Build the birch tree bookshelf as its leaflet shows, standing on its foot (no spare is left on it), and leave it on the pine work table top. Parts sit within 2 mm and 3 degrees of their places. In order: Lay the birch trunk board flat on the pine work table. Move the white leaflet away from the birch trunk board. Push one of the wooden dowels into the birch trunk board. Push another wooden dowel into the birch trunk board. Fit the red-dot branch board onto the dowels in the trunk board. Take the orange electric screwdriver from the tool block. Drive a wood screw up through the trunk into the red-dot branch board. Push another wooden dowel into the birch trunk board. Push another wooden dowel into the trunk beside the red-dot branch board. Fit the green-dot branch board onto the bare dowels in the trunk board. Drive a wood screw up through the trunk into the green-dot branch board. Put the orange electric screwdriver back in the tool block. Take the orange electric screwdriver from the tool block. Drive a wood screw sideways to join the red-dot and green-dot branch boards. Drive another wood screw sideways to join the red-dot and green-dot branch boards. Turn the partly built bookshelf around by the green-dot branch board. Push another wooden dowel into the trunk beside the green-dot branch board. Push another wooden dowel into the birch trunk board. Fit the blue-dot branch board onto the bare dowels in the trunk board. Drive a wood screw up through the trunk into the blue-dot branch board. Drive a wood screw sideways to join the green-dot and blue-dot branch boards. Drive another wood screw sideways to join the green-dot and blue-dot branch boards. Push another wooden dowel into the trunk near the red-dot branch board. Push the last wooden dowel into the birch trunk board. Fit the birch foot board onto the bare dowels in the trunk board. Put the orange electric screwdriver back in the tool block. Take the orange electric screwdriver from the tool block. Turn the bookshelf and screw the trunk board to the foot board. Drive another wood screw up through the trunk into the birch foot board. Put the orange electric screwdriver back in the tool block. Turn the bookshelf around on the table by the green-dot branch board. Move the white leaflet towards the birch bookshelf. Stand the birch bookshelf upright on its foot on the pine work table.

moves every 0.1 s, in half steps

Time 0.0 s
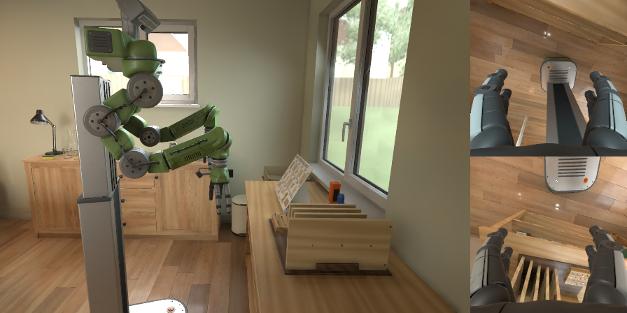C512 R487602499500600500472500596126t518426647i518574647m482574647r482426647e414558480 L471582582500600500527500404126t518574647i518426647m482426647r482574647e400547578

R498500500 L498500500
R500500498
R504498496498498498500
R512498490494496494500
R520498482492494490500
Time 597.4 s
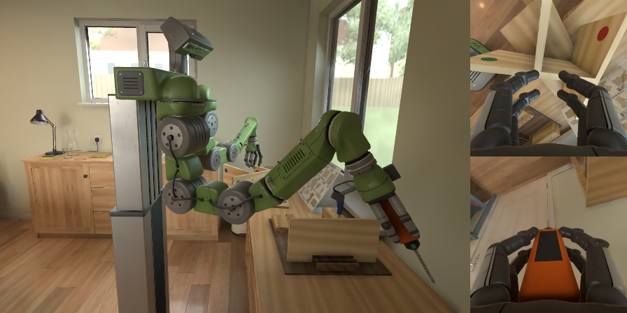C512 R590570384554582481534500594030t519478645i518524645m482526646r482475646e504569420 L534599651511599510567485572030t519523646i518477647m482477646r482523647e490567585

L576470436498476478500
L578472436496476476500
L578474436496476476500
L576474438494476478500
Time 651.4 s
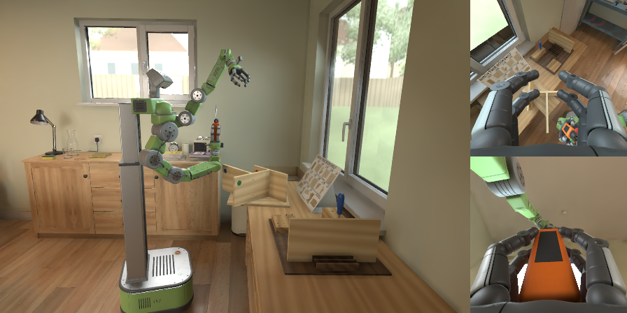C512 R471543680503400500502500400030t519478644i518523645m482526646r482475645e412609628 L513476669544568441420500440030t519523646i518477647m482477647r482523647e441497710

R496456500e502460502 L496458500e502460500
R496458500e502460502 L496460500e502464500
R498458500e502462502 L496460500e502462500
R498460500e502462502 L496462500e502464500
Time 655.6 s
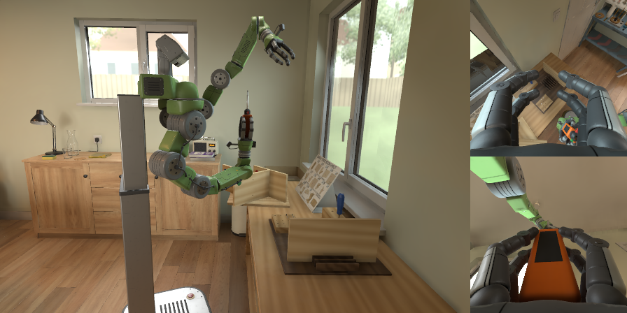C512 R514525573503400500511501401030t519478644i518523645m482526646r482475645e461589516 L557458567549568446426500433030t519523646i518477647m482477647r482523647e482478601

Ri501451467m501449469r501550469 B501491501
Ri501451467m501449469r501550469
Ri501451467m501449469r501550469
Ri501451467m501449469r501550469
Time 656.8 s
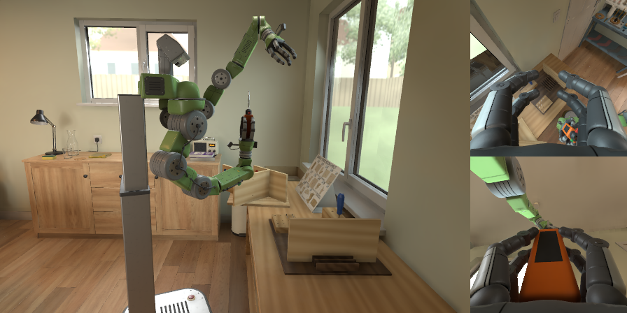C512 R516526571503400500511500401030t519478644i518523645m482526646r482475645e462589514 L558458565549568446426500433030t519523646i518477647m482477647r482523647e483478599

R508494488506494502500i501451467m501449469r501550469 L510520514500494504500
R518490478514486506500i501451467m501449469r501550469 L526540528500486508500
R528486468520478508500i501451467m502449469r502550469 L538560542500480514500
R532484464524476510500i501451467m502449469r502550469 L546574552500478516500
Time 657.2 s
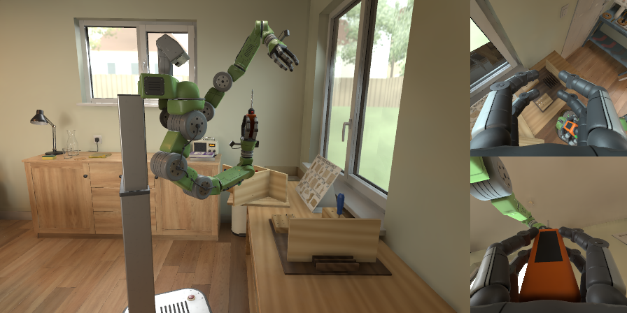C512 R520524567507401492520509402030t519478644i518523645m482526646r482475645e463590515 L564466570550571450432496427030t519523646i518477647m482477647r482523647e485482600

R536484460526474510500i501451467m502449469r502550469 L544580558500476516500
R536486458526474510500i501451467m502449469r502550469 L540582558500476516500e530550520
R536488458526474508500i501451467m502449469r502550469 L534584558500476516500
R538494460528474508500i501451467m502449469r502550469 L530586558502476516500
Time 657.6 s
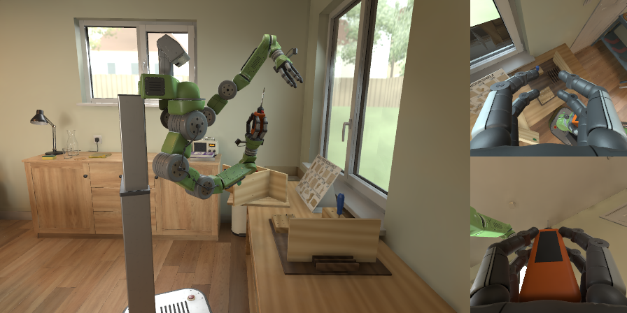C512 R527522559516404478534526410030t519478644i518523645m482526646r482475645e465590516 L572481581549576457445489417030t519523646i518477647m482477647r482523647e490492605

R538498462530474508500i501451467m502449469r502550469 L522588560502476516500
R540500462530476506500i501451467m502449469r502550469 L516590560502476516500
R540504464530476504500i501451467m502449469r502550469 L510592560500476516500
R540506464532476504500i502451467m502449469r502550469e510498510 L504592560500476516500e508562520
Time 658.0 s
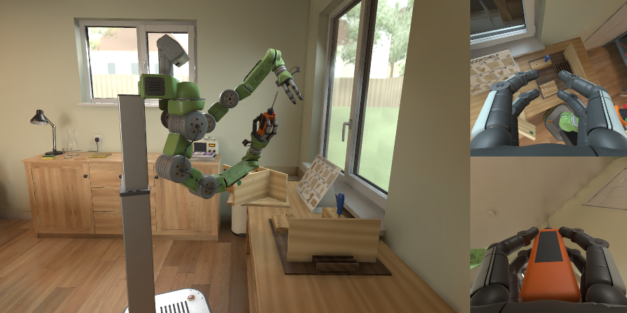C512 R538523549527412461550547427030t519478644i518524645m482526646r482475645e468591519 L578503596546582467464483408030t519523646i518477647m482477647r482523647e492503609

R540512466532478504500i502451467m502449469r502550470 L498592560502476516500
R540514468532480502500i502451467m502449469r502550470 L496590560502476516500
R538516468534480502500i502451467m502449469r502550470 L492590558502476516500
R538520468534480502500i502451467m502449469r502550469 L488592558502476516500
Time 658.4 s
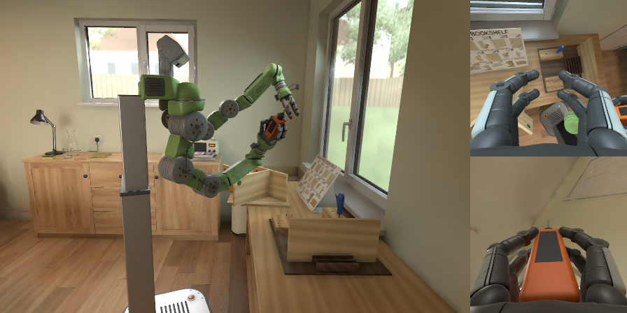C512 R547527542536423447559563449030t519478644i518523645m482526646r482475645e471590522 L577523609541587475483480403030t519523646i518477647m482477647r482523647e491516613

R538524470534480500500i502451467m502449469r502550469 L486592560502476516500
R536526472534482498500i502451467m502449469r502550469 L484592560502476516500
R536530476536484498500i502451467m502449469r502550469 L482590562502476516500
R536532476536484498500i502451467m502449469r502550469 L480590560502476516500
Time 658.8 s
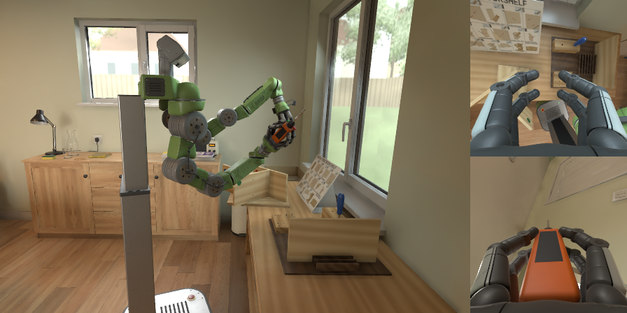C512 R555532537542436436564571471030t519478644i518524645m482526646r482475645e475591525 L575541620536591481500480402030t519523646i518477647m482477647r482523647e489527617

R534534478536484498500i502451467m502449469r502550469 L478590560502476516500
R532536478536486498500i502451467m502449469r502550469 L476588560502476516500
R532536482538488496500i502451467m502449469r502550469 L470588560502476516500
R532538484538490496500i502451467m502449469r502550469 L466588558504474516500
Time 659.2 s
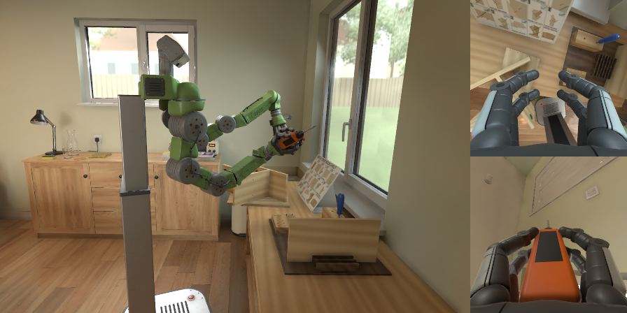C512 R564542532549455425568574500030t519478644i518524645m482526646r482475645e478591528 L570562635527596488522482404030t519523646i518477647m482477647r482523647e487536621

R530540486538490496500i502451467m502449469r502550469 L462586556504474518500
R528542488538492494500i502451467m502449469r502550469 L458584552504476518500
R526542488538494494500i502451467m502449469r502550469 L450586550504476516500
R524540490538494494500i502451467m502449469r502550469 L446586546504476516500
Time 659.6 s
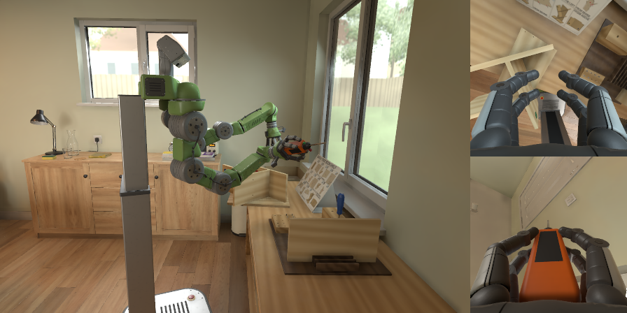C512 R571552529552474419570567524030t519478644i518524645m482526646r482475645e482590531 L561581647516599495541488410030t519523646i518477647m482477647r482523647e483545623

R522540494540494494500i502451467m502449469r502550469 L440582544504476516500
R520542498540496494500i502451467m502449469r502550469 L436578540504478516500
R518542498538498494500i502451467m502449469r502550469 L436574534504478514500
R516538498536500494500i502451467m502449469r502550469 L440564528502480514500
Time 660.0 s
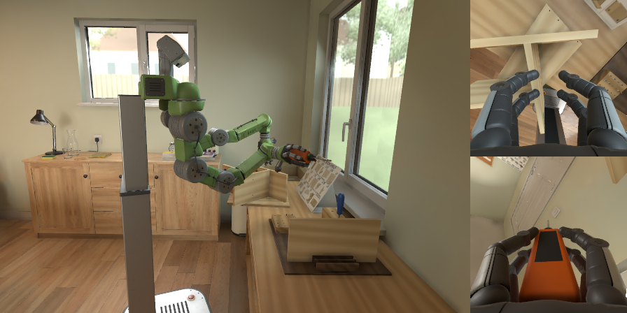C512 R576562528554495416572555543030t519478644i518523645m482526646r482475645e486589533 L548598656506600499556496418030t519523646i518477647m482477647r482523647e476554625

R510522498524500496500i502451467m502449469r502550469 L460540516
Ri502451467m502449469r502550469
R498498498502500500500i502451467m502449469r502550469
Ri502451467m502449469r502550469
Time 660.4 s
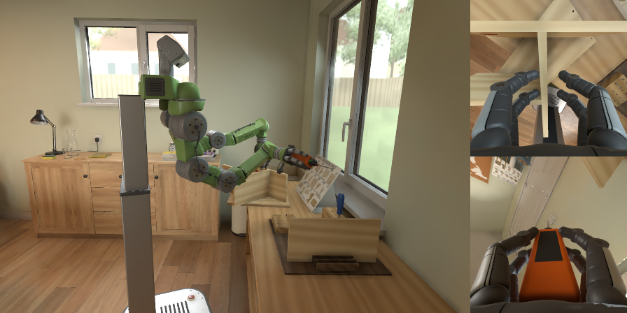C512 R577566529554502416573549548030t519478644i518523645m482526646r482475645e487589534 L543604658502600499561498420030t519523646i518477647m482477647r482523647e474557625

Ri502451467m502449469r502550469
Ri502451467m502449469r502550469
Ri502451466m502449469r502550469
R498498496i502451466m502449469r502550469 L498498498
Ri502451466m502449469r502550469
Ri502451467m502449469r502550469
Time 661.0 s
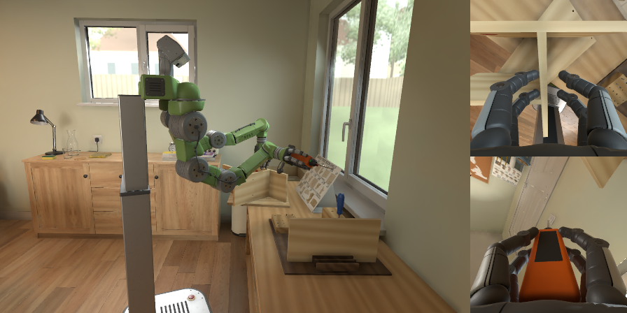C512 R577566528554502416573549548030t519478644i518523645m482526646r482475645e487589534 L543604658502600499560498420030t519523646i518477647m482477647r482523647e474557625

Ri502451467m502449469r502550469
Ri502451466m502449469r502550469
R500506500510500498500i502451466m502449469r502550469 L492504500502498502500
R506522502524502496500i502451466m502449469r502550469 L482514504502494504500
R510534506534504494500i502451466m502449469r502550469 L482516506
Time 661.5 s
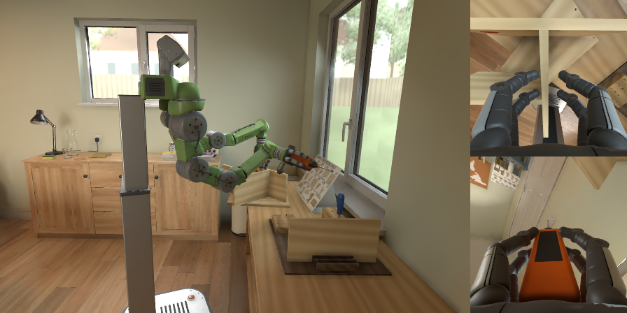C512 R578568528554508416574544551030t519478644i518523645m482526646r482475645e488588534 L542605658501600500562499421030t519523646i518477647m482477647r482523647e473558625

R510536508538504494500i502451466m502449469r502550469 L490508504
R508534510538506494500i502451466m502449469r502550469
R506532512538508494500i502451466m502449469r502550469 L496498498
R504532514538508494500i502451466m502449469r502550469
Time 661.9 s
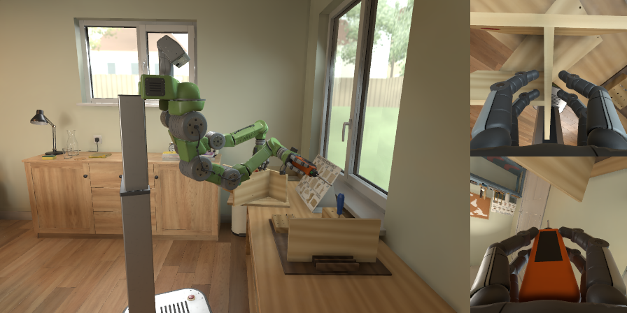C512 R580577531551528418578525557030t519478644i518523645m482526646r482475645e492586536 L541606659500600500563500422030t519523646i518477647m482477647r482523647e472559625

R502530516538508494500i502451466m502449469r502550469
R500526518538510496500i502451466m502449469r502550469
R500526520538512496500i502451466m502449469r502550469
R498524522538514496500i502451466m502450469r502550469
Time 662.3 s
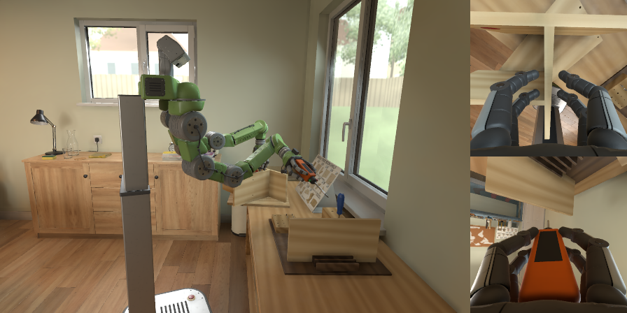C512 R581584535547547425583507556030t519478644i518523645m482526646r482475645e495584538 L541606659500600500563500422030t519523646i518477647m482477647r482523647e472559625

R496522524536514498500i502451466m502450469r502550469
R494520526536516498500i502451466m502450469r502550469
R494520528536516498500i502451466m502450469r502550469
R492516530536518500500i502451466m502450469r502550469
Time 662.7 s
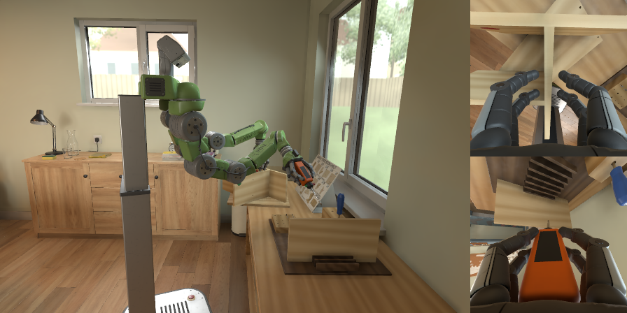C512 R580590541540565435588492546030t519478644i518523645m482526646r482475645e498580539 L541606659500600500563500422030t519523646i518477647m482477647r482523647e472559625

R492516532534518500500i502451466m502450469r502550469
R490514532534520500500i502451466m502450469r502550469
R490514534534520502500i502451466m502450469r502550469
R488512536534520504500i502451466m502450469r502550469
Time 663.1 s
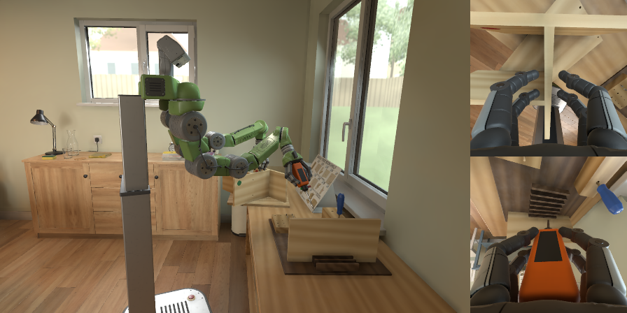C512 R578594549531579448594483530030t519478644i518523645m482526646r482475645e501574539 L541606659500600500563500422030t519523646i518477647m482477647r482523647e472559625

R488510538534522504500i502451466m502450469r502550469
R488508538532522504500i502451466m502450469r502550469
R488508538530522506500i502451466m502450469r502550469
R486508540530524508500i502451466m502450469r502550469
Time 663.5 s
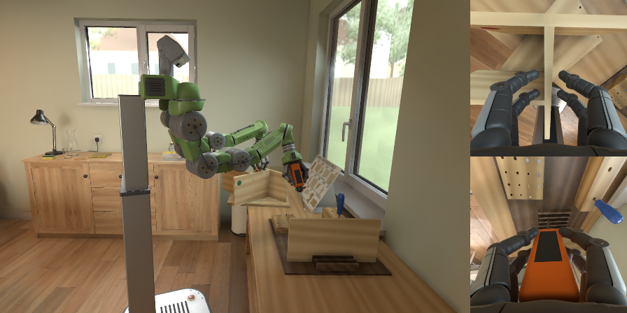C512 R576597558521591463598482511030t519478644i518523645m482526646r482475646e502566539 L541606659500600500563500422030t519523646i518477647m482477647r482523647e472559625

R486506542530524508500i502451466m502450469r502550469
R486502542530524508500i502451466m502450469r502550469
R486500542530524510500i502451466m502450469r502550469
R488498540528524512500i502451466m502450469r502550469
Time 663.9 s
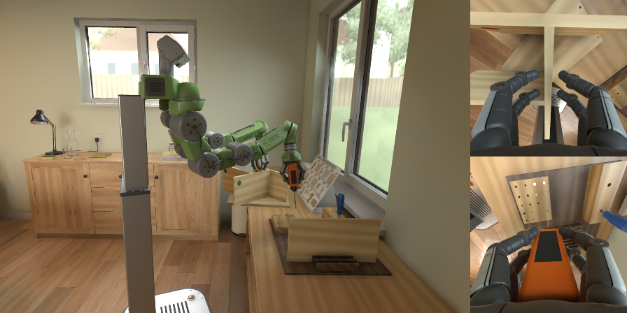C512 R573599568509598481599489489030t519478644i518523645m482526646r482475646e505559539 L541606659500600500563500422030t519523646i518477647m482477647r482523647e472559625

R488498538524522512500i502451466m502450469r502550469
R488496532520518510500i502451466m502450469r502550469
R490496522516514506500i502451466m502450469r502550469
R494496512510508504500i502451466m502450469r502550469
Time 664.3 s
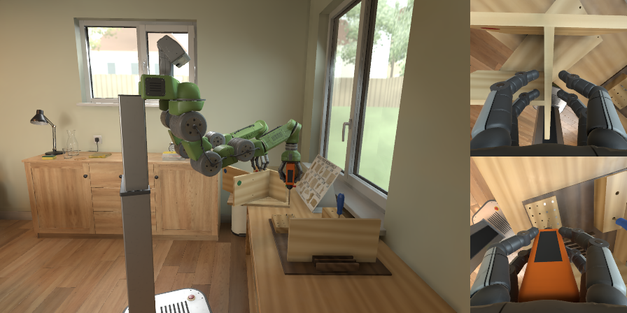C512 R571599575500600494597498475030t519478644i518523645m482526646r482475646e506555538 L541606659500600500563500422030t519523646i518477647m482477647r482523647e472559625

Ri502451466m502450469r502550469
Ri502451466m502450469r502550469
Ri502451466m502450469r502550469
Ri502451466m502450469r502550469
Ri502451466m502450469r502550469 L498504500500498500500
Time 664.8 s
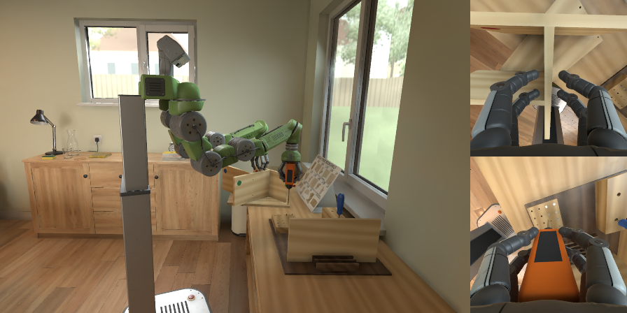C512 R570599576499600496596500474030t519478644i518523645m482526646r482475646e507555538 L541606659500600500563500422030t519523646i518477647m482477647r482523647e472559625

Rt498535482i502451466m502450469r502550469 L498514500
Ri502451466m502450469r502550469 L500524500
Ri502451466m502450469r502550469 L500530500
Rt499535482i502451467m502449469r502550469 L498528500
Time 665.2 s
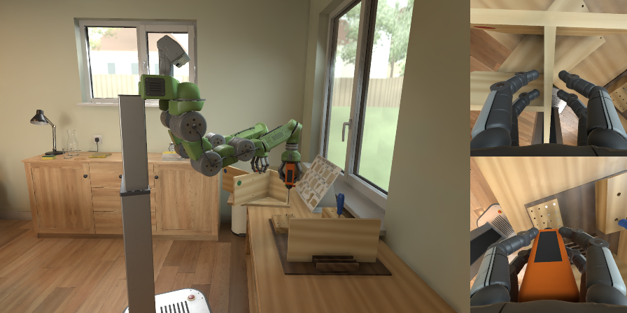C512 R570599576499600496596500474030t518477645i518523645m482526646r482475646e507555538 L541611660500600500563500422030t519523646i518477647m482477647r482523647e473561625

Ri502451467m502449469r502550469 L498526500
R496496498i502451467m502449469r502550469 L498520498
Ri502451467m502449469r502550469 L498512498
Ri502451467m502449469r502550469 L496506498
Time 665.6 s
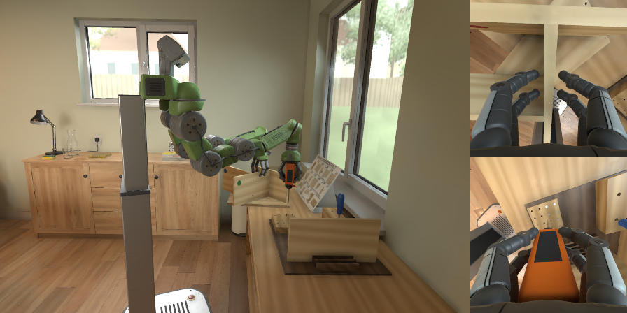C512 R570599576499600496596500474030t519477645i518523645m482526646r482475646e507555538 L541616660500600500563500423030t519523646i518477647m482477647r482523647e472563625

Ri502451467m502449469r502550469e500474500 Le502504502
Ri502451467m502449469r502550469
Ri502451467m502450469r502550469
Ri502451467m502449469r502550469 Lt500496500i500506500m500505500r500495500
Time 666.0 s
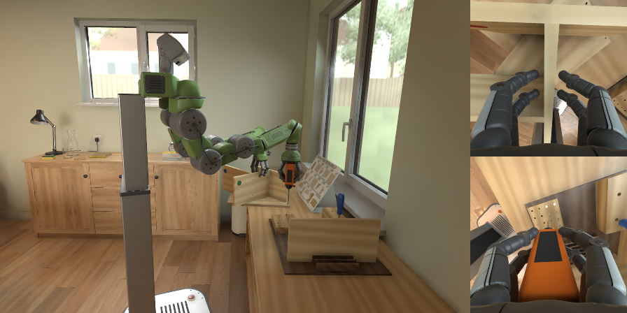C512 R570600576499600496596500474030t519477645i518523645m482526646r482475646e506552538 L541616660500600500563500423030t519523646i518477647m482477647r482523647e472564625

Ri502451467m502449469r502550469
Ri502451467m502449469r502550469 Lt500496500i500506500m500505500
Ri502451467m502450469r502550469 Lt500496500i500506500m500505500r500495500
Ri502451467m502450469r502550469 Lt500496500i500506500m500505500r500495500
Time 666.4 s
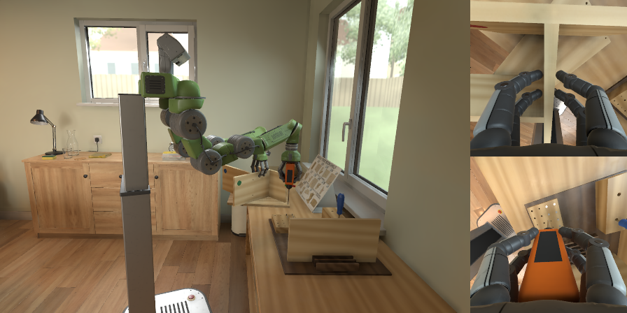C512 R570599576499600496596500474030t519477645i518523645m482526646r482475646e506552538 L541616660500600500563500423019t519518646i518483647m482482647r482518647e472564625

Ri502451467m502449470r502550470 Lt500496500i500506500m500505500r500495500
Ri502451467m502449470r502550470 L498498498t500496500i500506500m500505500r500495500
Ri502451467m502449470r502550469 Lt500498500i500501499m500505500r500499500
Ri502451467m502449469r502550469 Lt500494498i500511495m500510496r500490496
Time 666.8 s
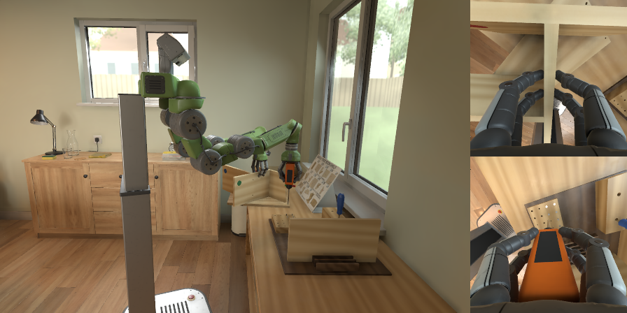C512 R570599576499600496596500474030t519477645i518523645m482526646r482475646e506552538 L541616660500600500563500423013t519515647i518487647m482487647r482515647e472564625

Ri502451467m502449469r502550469 Lt500480490i500532482m500530483r500470483
Ri502451467m502449469r502550469 Lt500467480i500546466m500544467r500455467
Ri502451467m502449469r502550469 Lt500464475i500549459m500547460r500451460
Ri502451467m502449469r502550469 Lt500465476i500548460m500546462r500452462
Ri502451467m502449469r502550469
Ri502451467m502449469r502550469
Ri502451467m502449469r502550469
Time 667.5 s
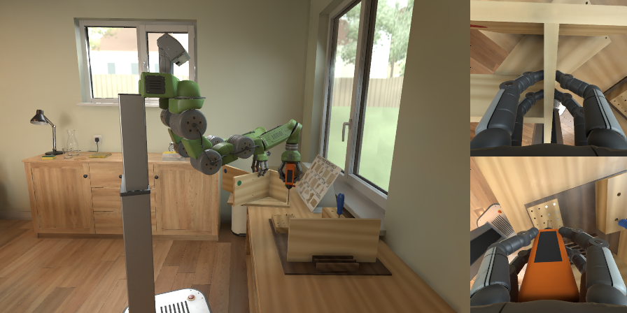C512 R570599576499600496596500474030t519477645i518523645m482526646r482475646e506552538 L541617660500600500563500422008t519513645i518489646m482489646r482513646e472564625

Ri502451467m502449469r502550469
Ri502451467m502449469r502550469
Ri502451467m502449469r502550469
Ri502451467m502449469r502550469 L496494498
Ri502451467m502449469r502550469 L496492498
Ri502451467m502449469r502550469
Ri502451467m502449469r502550469
Ri502451467m502449469r502550469
Ri502451467m502449469r502550469
Ri502451467m502449469r502550469
Ri502451467m502449469r502550469 L496488498
Ri502451467m502449469r502550469 L496486500500502500500
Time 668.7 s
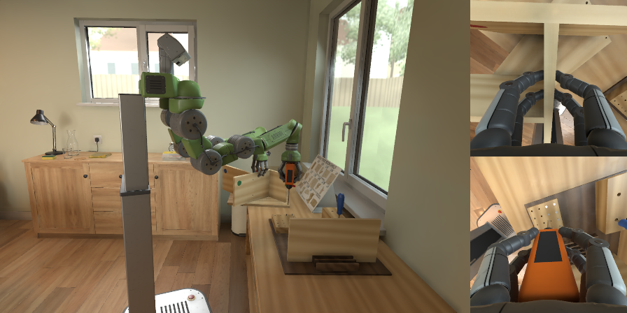C512 R570599576499600496596500474030t519477645i518523645m482526646r482475646e506552538 L541617660500600500563500422008t519513645i518489646m482489646r482513646e472564625

Ri502451467m502449469r502550469 L496482500500506500500
Ri502451467m502449470r502550469 L494480498500514498500
Ri502451467m502449470r502550469 L494480498500520498500
Ri502451467m502449469r502550469 L492480496500528498500
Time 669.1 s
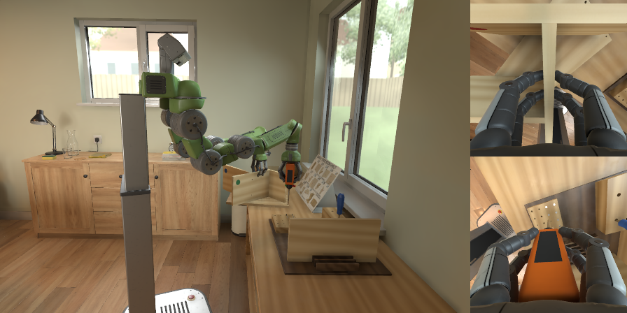C512 R570599576499600496596500474030t519477645i518523645m482526646r482475646e506552538 L540616660500600499557500418008t519512645i518488646m482489646r482513646e471564625

Ri502451467m502449469r502550469 L492482496502534498500
Ri502451467m502449469r502550469 L492482496502538498500
Ri502451467m502449470r502550469 L494484496500538500500
Ri502451467m502449470r502550469 L494482496500538498500
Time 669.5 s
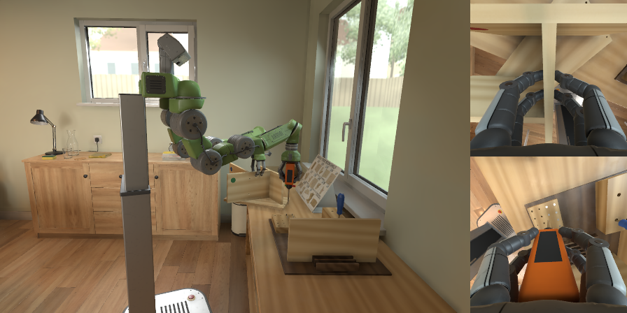C512 R570599576499600496596500474030t519477645i518523645m482526646r482475646e506552538 L538616660499600499535500406008t519512645i518489646m482489646r482513646e470565624

Ri502451467m502449469r502550469 L492484496502538498500
Ri502451467m502449469r502550469 L490484496502538498500
Ri502451467m502449469r502550469 L490484494500538498500
Ri502451467m502449470r502550469 L490484496500536498500
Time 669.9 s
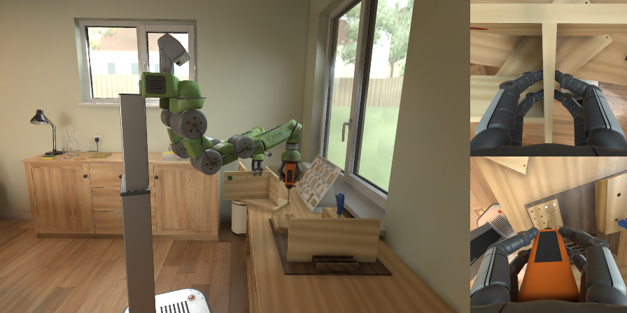C512 R570599576499600496596500474030t519477645i518523645m482526646r482475646e506552538 L537616660500600500509500400008t519512645i518488646m482489646r482513646e469567624

Ri502451467m502449470r502550469 L492474496500536498500
Ri502451467m502449470r502550469 L492474496500536498500
Ri502451467m502449469r502550469 L492478496502536498500
Ri502451467m502449469r502550469 L492488496502530498500
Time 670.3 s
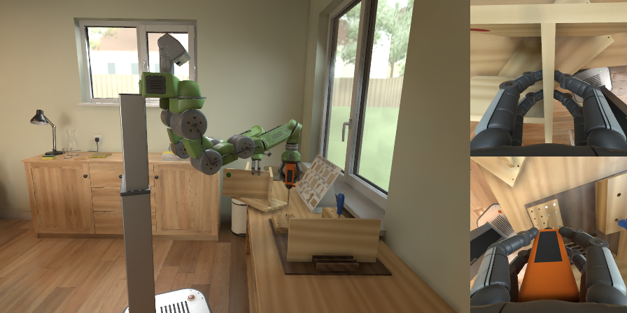C512 R570599576499600496596500474030t519477645i518523645m482526646r482475646e506552538 L535614660499600499484499401008t519512645i518488647m482489646r482513646e468568624

Ri502451467m502449470r502550469 L494490496500522498500
Ri502451467m502449470r502550469 L496492496500512498500
Ri502451467m502449470r502550469 L496492498500506498500
Ri502451467m502449470r502550469 L496494498
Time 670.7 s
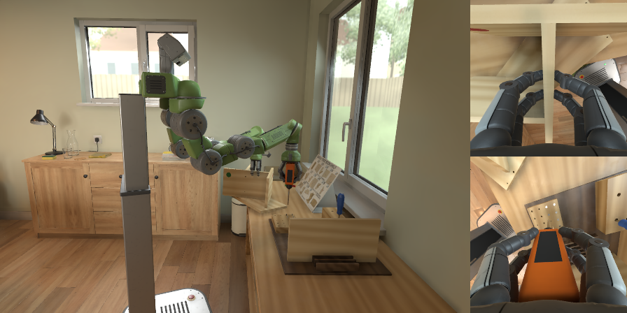C512 R570599576499600496596500474030t519477645i518523645m482526646r482475646e506552538 L535616659499600500474499403008t519512645i518488646m482489646r482513646e468569624

Ri501451467m502449470r502550469
Ri501451467m502449470r502550469 L498492496500502498500
Ri501451467m502449470r502550469
Ri501451467m502449470r502550469
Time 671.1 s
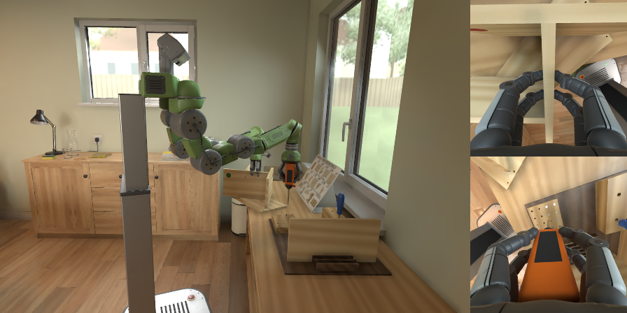C512 R570599576499600496596500474030t519477645i518523645m482526646r482475646e506552538 L535616659500600500474500403008t519512645i518488646m482489646r482513646e468569624

Ri501451467m502449470r502550469
R498498496i501451467m502449470r502550469
R498508496i501451467m502449470r502550469 L498494498
R496518496i501451467m502449470r501550469 L498498498
R496528496i501451467m502449470r501550469 L498504498
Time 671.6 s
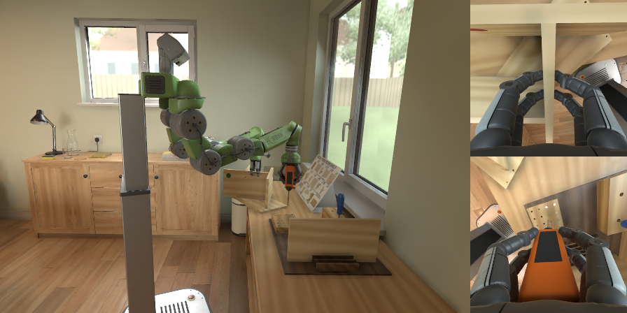C512 R570602576499600496596500474030t519477645i518523645m482526646r482475646e506553538 L535616659500600500474500403008t519512645i518488646m482489645r482513646e468569624

R498534498i501451467m501449470r501550469 L498508498
R498534498i501451467m501449470r501550469 L500512498
R498530500i501451467m501449470r501550469 L498516498
R500524500i501451467m501449470r501550469 L498522498
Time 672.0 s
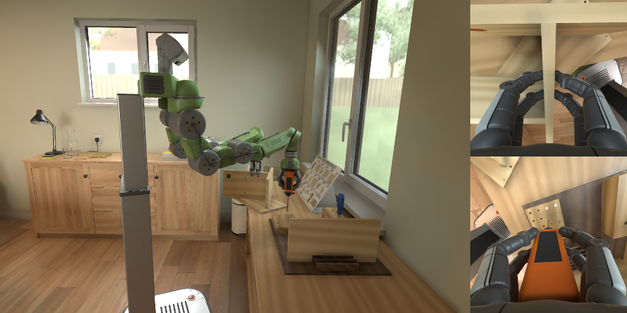C512 R570609576499600496596500474030t519477645i518523645m482526646r482475646e506558538 L535617659501600500474501403008t519512645i518488646m482490645r482513646e467570624

R500520500i501451467m501449470r501550469 L498528498
R502514500i501451467m501449470r501550469 L498534498
R502508502i501451467m501449470r501550469 L498538498
R502504502i501451467m501449470r501550469 L498540498
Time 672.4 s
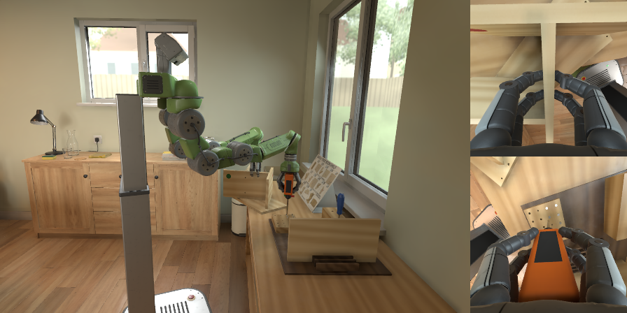C512 R570612575499600496596500474030t519477645i518523645m482526646r482475646e506560538 L535617659502600501474501404008t519512645i518489646m482490645r482513645e468571624

Ri501451467m501449470r501550469 L498542498
Ri501451467m501449470r501550469
Ri501451467m501449470r501550469
Ri501451467m501449470r501550469
Ri501451467m501449470r501550469
Ri501451467m501449470r501550469
Ri501451467m501449470r501550469
R506500506i501451467m501449470r501550469
R508502508i501451467m501449470r501550469
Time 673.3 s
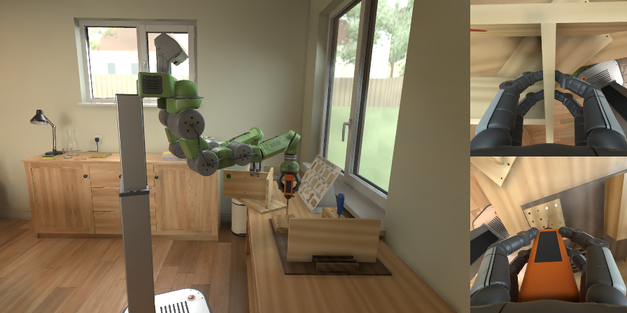C512 R570613575499600496596500474030t519477645i518523645m482526646r482475646e506560538 L535617659502600501474501404008t519512645i518489646m482490645r482514645e468571624

R508502508i501451467m501449470r501550469
Ri501451467m501449470r501550469
Ri501451467m501449470r501550469
R504500504i501451467m501449470r501550469
Ri501451467m501449470r501550469
R504502504i501451467m501449470r501550469
